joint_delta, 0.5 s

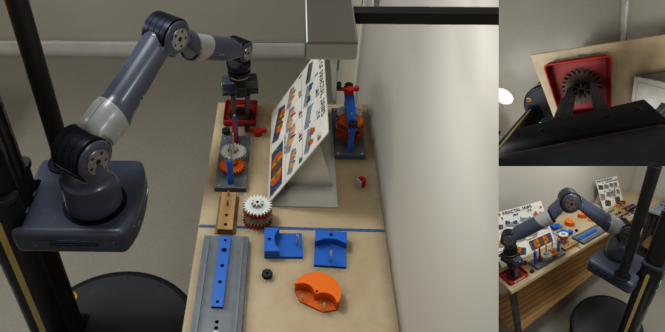R joints -54 66 52 0 62 136, 413 494 826, 0 1 -100, 99 14 0, 30. Torso joints 505. Base. Camera 527 -1120 2022, -4 75 -67, 100 4 -2

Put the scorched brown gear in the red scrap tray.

R500502499500500500512 B500500500
